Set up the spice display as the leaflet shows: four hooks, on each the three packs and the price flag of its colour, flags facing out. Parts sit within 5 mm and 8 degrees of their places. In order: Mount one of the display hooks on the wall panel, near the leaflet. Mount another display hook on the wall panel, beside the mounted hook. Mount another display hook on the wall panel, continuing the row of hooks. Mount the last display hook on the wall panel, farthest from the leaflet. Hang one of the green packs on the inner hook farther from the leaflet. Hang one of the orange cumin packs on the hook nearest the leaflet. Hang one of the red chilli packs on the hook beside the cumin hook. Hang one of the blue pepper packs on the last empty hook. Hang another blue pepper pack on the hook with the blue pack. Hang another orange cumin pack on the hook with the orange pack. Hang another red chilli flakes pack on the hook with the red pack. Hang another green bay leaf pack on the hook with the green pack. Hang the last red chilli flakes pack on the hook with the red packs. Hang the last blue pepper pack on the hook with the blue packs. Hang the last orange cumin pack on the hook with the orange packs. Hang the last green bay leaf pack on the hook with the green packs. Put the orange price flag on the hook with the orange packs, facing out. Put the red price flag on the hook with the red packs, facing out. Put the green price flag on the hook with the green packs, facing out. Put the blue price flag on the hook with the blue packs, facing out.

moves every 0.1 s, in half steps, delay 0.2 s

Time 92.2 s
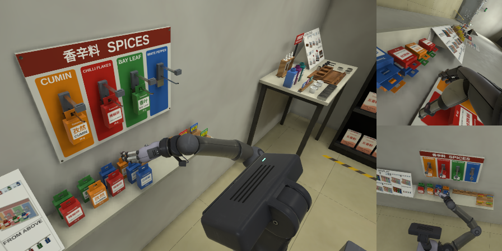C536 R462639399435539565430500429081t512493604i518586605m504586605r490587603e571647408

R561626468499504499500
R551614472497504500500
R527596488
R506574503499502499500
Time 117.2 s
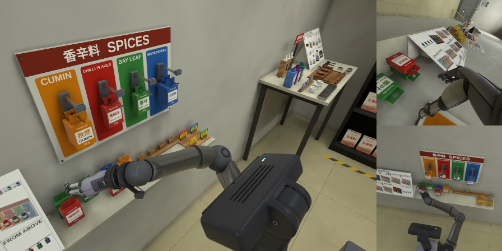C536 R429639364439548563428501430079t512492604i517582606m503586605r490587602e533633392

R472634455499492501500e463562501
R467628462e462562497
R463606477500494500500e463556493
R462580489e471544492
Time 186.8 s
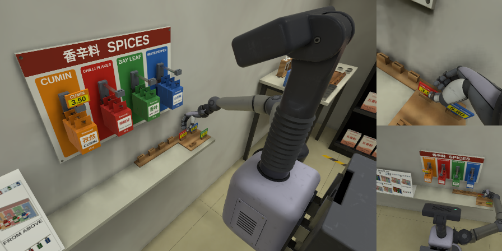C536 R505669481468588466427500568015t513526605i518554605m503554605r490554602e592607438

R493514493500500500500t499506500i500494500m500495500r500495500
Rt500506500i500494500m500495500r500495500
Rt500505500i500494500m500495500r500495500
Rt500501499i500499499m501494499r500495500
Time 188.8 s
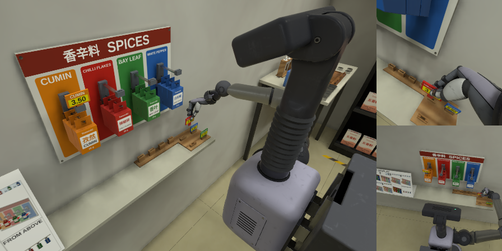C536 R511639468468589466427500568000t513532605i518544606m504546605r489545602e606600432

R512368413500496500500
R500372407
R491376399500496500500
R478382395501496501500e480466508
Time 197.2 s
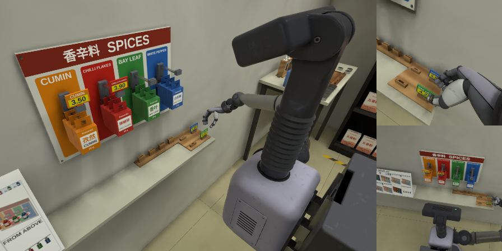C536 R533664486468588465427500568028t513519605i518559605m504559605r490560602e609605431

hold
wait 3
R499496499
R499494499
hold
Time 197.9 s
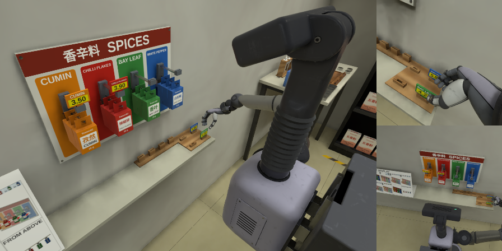C536 R533666487468588465427500568028t513519605i518559605m504559605r490560602e608605432

hold
hold
hold
R495512494t500505500i500496500m500496500r500495500
R490526490500498500500
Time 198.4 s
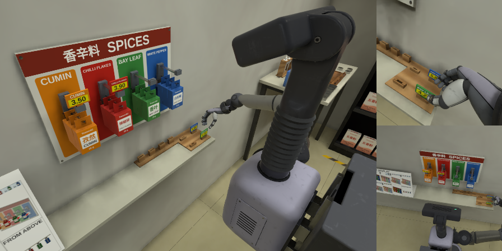C536 R533665487468588465427500568028t513519605i518559605m504559605r490560602e608605432

R486536485t500505500i500496500m500496500r500495500
R486538485t500504500i500496500m500496500r500495500
R488532487t500504500i500496500m500496500r500495500
R491524487t500504500i500496500m500496500r500495500
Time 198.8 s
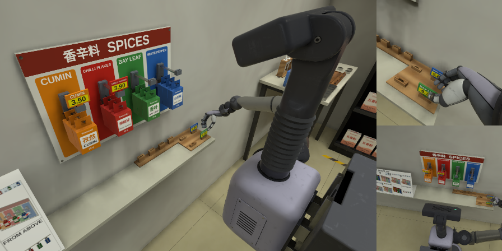C536 R531669486468588465426500567018t513524605i518555605m504555605r490554602e607605432

R493514490t500505500i500496500m500496500r500494500
Rt500505500i500496500m500496500r500494500
Rt500505500i500495500m500496500r500494500
Rt500505500i500495500m500495500r500495500
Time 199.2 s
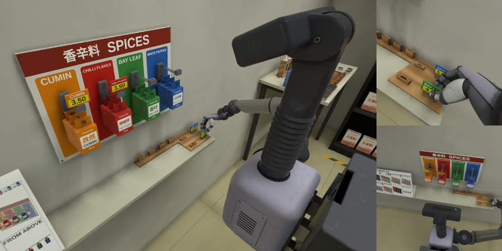C536 R530673484468588465426500567008t513529605i518550605m504550605r490548603e606606433

Rt500505500i500495500m500495500r500499499
Rt500500499i500498500m500495500
Rt500505498i499498499m500500499r500498499
Rt500508497i499497498m500500499r500499499
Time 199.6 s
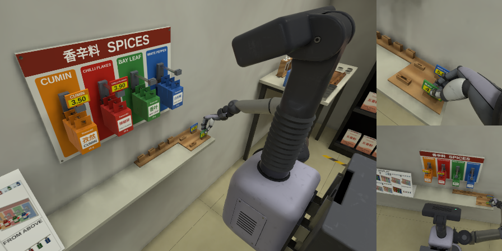C536 R530673484468588465426500567001t513532605i518546606m504546606r490545603e606606433

hold
Ri500497499
R500486497t500506498m500498499r500499500
R500462497
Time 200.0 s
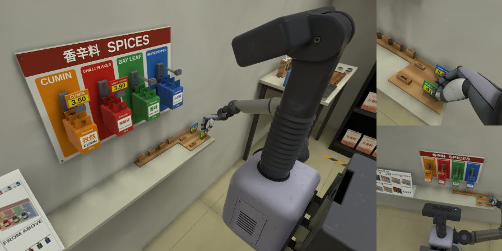C536 R530673484468588465426500567001t513533605i517546605m504546605r489545602e606606433

R505430490
R515400475
R524380458
R530366447501498501500
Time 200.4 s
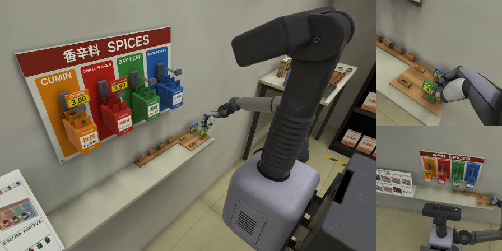C536 R530667483468588465426500567001t513533604i518546606m504546605r489545602e607605432

R530360442
R528358439e550526459
R519358433501498499500e538516467
R510360425501498499500
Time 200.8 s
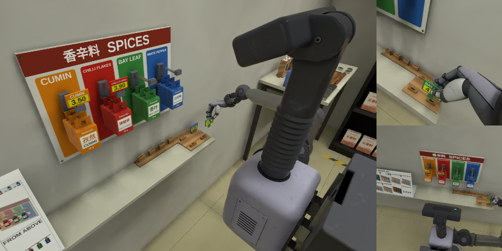C536 R535647476468588465426499567000t513533604i518546606m504546605r489545602e618608425

R499366416
R485370410501496501500
R472376403
R461382400
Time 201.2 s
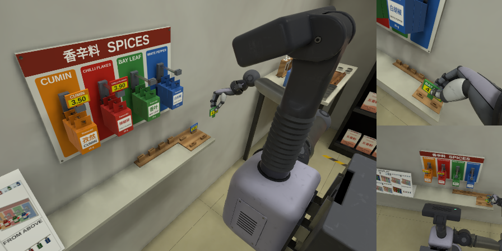C536 R536625464468588466425499566000t513533604i518546606m504546605r489545602e623610420

R450386399500496500500
R441390402500496500500
R431392406501496501500
R422394411
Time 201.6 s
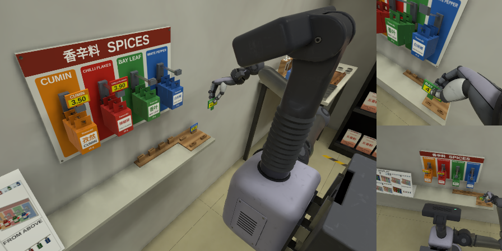C536 R530607449468588466424498565000t513533604i518546606m504546605r489545602e622607422

R412394418501496501500
R404396426
R395400434
R386404442501498501500
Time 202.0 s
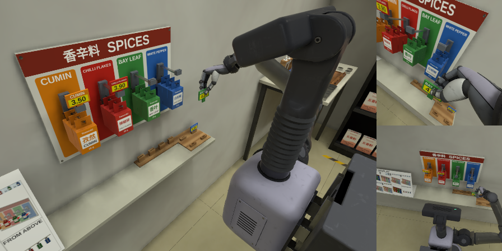C536 R518590436469589466423497563000t513533604i518546606m504546605r489545602e613596428

R379406449
R374408456
R375414460501498501500e380416489
R378420463e380426480
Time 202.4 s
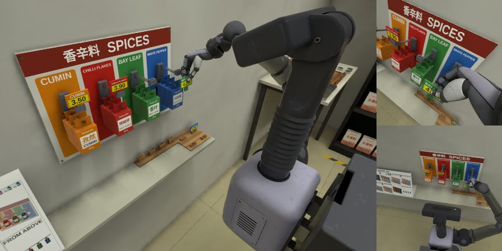C536 R501575427469589466422497563000t513533604i518546606m504546605r489545602e598580431

R389438472e393444479
R406464484
R431486493
R459498500i500495498
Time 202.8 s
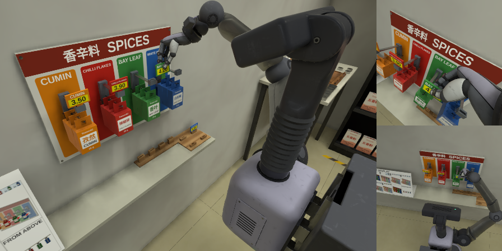C536 R482563422469589466422497562000t513533604i518546606m504546605r489545602e580567428

R480500499
hold
hold
hold
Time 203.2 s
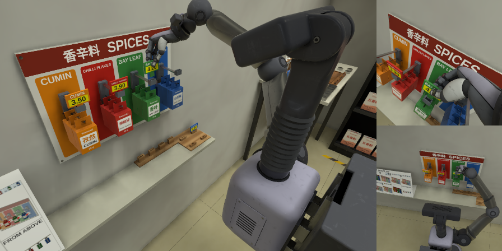C536 R475562422469589466422496562000t513533605i518546605m504546605r489545602e572564427

R502502496501502501500
R502506496503504503500
R502516496
R502524496501504501500
R499528496499502499500
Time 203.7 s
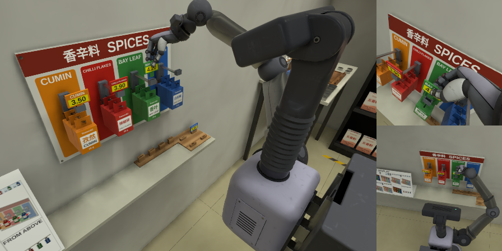C536 R475563422468589466422495563000t513533605i518546605m504546605r489545602e572564427

R497528497
R497520500497500497500
hold
hold
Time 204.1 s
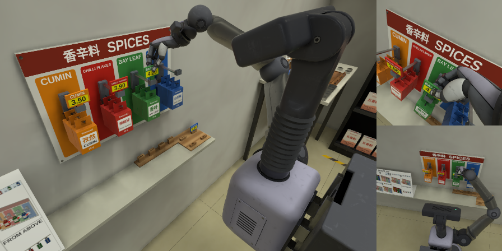C536 R476567422467589467423495564000t513533605i518546605m504546605r489545602e574566428

hold
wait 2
R499500496
hold
R497502497
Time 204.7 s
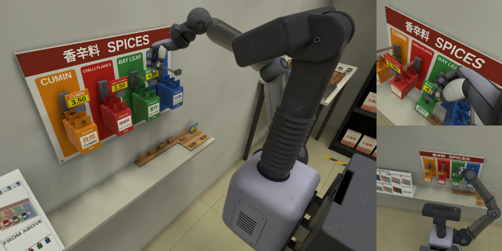C536 R475568422468589466423497564000t513533605i518546605m504546605r489545602e574566428

hold
hold
R497500497
hold
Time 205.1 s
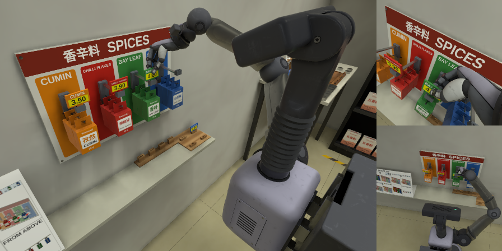C536 R475568422468589466423496564000t513533605i518546605m504546605r489545602e574566428

hold
Rt500503499i500498499
R500498497t500501500i500499500m500500501
R500496497t500499500i500502500m500502500r500502500
R501492499t500497500i500503500m500503500r500503500
R508476506t500496500i500504500m500504500r500505500
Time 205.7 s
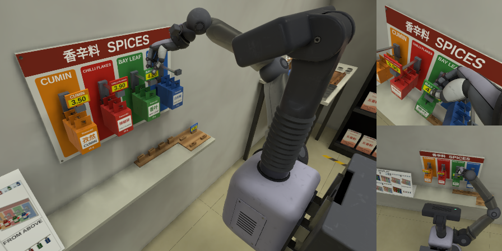C536 R475568422468589466423497564002t513532605i518546605m504546605r489545602e574566428

R518460516t500492500i500508500m500508500r500507500
R539462530t500490500i500510500m500510500r500512500
R561478545r500508500e536518510
R587500561500502500500m500505500r500506500e562536519
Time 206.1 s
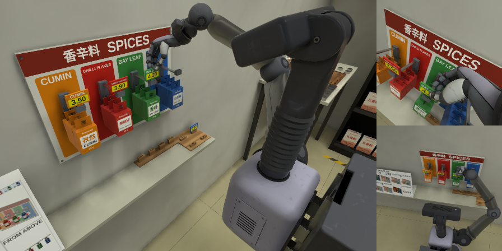C536 R477564424468589466423497564014t513526605i518553605m504552605r489551602e574565427

R605518574i499502500e580552521
R616532581e590560520
R617544585499502499500
R612558585
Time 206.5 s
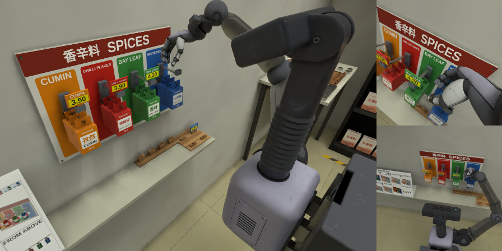C536 R490564434467588466423496564026t513520605i518559605m504559605r489559602e582570430

R603574584
R588592582
R574608579499502499500
R555622574
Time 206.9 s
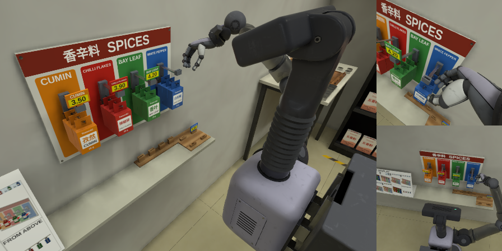C536 R508574447467588466424497565027t513520605i517559605m504559605r489559602e596580432

R543630569
R534636566500502497500
R529640563
R527640565
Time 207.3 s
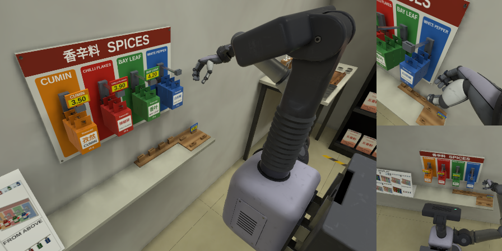C536 R517593460468588466424498565027t513520605i517559605m504559605r489559602e606591431

R526640563499502499500
R526640566
R525638567
R520638571
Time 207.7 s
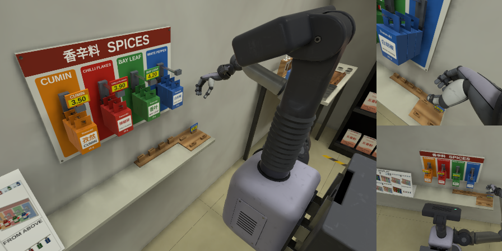C536 R521615470468588465425499566027t513520605i517559605m504559605r489559602e611599429

R517636574500502500500
R511634580
R508632582500504497500e447514531
R500630582
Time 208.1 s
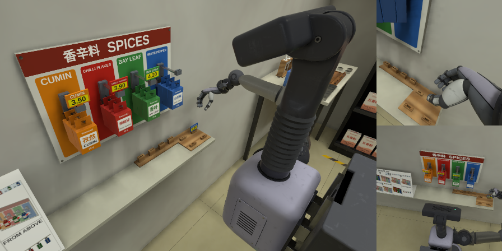C536 R524636481468588465425499566027t513520605i517559605m504559605r489559602e610602430

R492626576
R479606560
R470584539
R474552519
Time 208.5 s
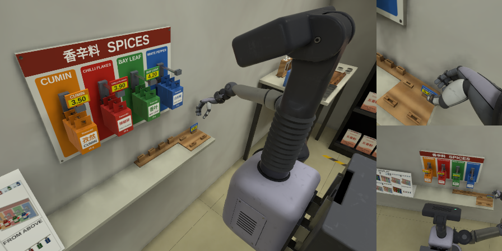C536 R524657494469588464426501567027t513520605i517559605m504559605r489559602e600604435

hold
hold
hold
hold
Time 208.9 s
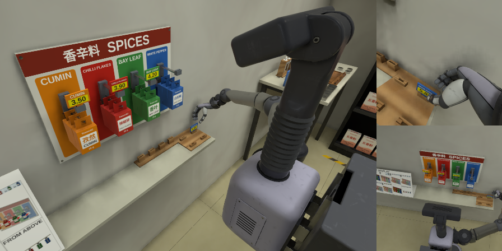C536 R521666498469588465426500567027t513520605i517559605m504559605r489559602e591608438

hold
hold
hold
R500496500
R500494500
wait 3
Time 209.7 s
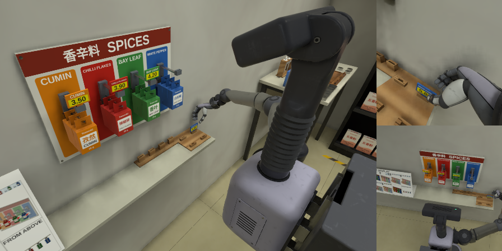C536 R521665498469588465426500567027t513520605i517559605m504559605r489559602e590608438

R496512493500502500500t500506500i500496500m500496500r500495500
R490524490i500495500m500495500
R485536487t500506500i500495500m500495500r500494500
R482536487t500505500i500495500m500495500r500494500
R483532488t500505500i500495500m500495500r500494500
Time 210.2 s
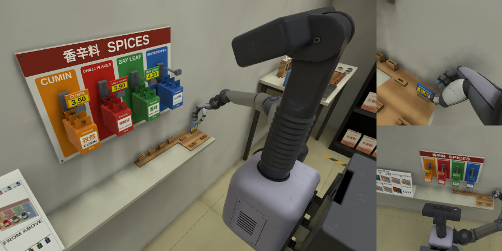C536 R520667498468588465427500568020t513524605i517556605m504556605r489556602e590608438

R488524490t500505500i500495500m500495500r500494500
R493514493t500505500i500495500m500495500r500494500
Rt500505500i500495500m500495500r500494500
Rt500506500i500495500m500495500r500495500
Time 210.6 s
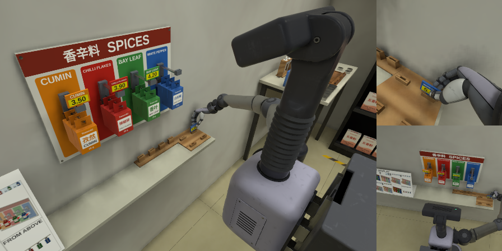C536 R518672496468588465427500568008t513530605i517550605m504550605r489549603e589610439

Rt500501500i500494500m500495500r500499499
Rt500505498i500498499m500499499r501497499
Rt500508497i500498498
Rr501498499
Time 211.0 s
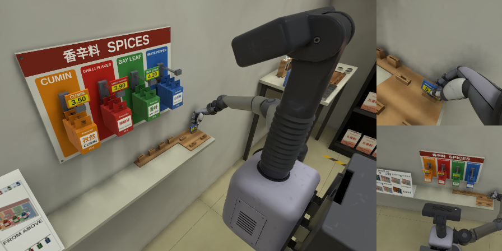C536 R517673496468588465427500568001t513532606i517546606m503546606r489545603e589610439

Rt500507498
R500494497i500497499
R500474497
R502448496
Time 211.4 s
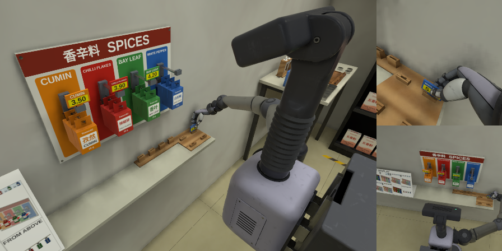C536 R517673496468588465427500568001t513533605i518547605m503546605r490545603e589610439

R516414488
R531388477
R546372468
R552364462500498500500
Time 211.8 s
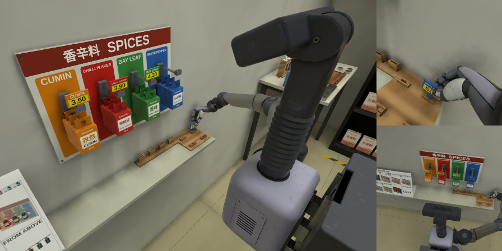C536 R518667496468588465427500568001t513533605i518547605m503546605r490544602e591607438

R552360457
R550358451501496501500t501506498r499500500
R543360441
R536362431
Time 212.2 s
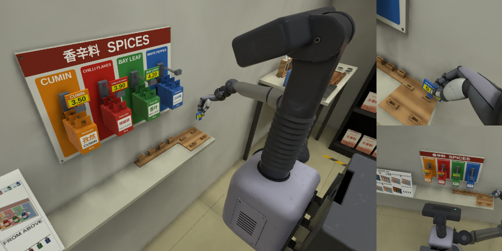C536 R525647491468588465426500568001t513533605i518547605m503546605r490544602e604601434

R526364419500496500500
R516370409
R506376401501496501500
R500380394
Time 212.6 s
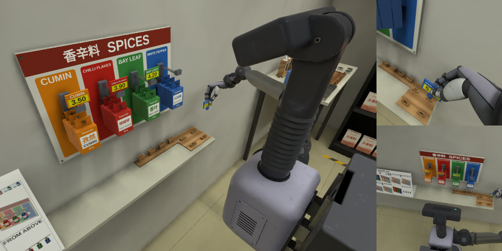C536 R531625481468588466425499567000t514534605i518547605m503546605r489545602e613602428

R491382394501496501500
R481382395501496501500
R465380404
R449378413501496501500e460444521
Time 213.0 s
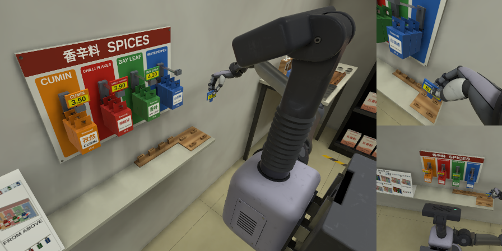C536 R532606465468588466424498565000t514534605i518547605m503546605r489545602e617603426

R432380427
R416382439501496501500
R401386453
R394388462t499505498i499496498m500498499r501499500
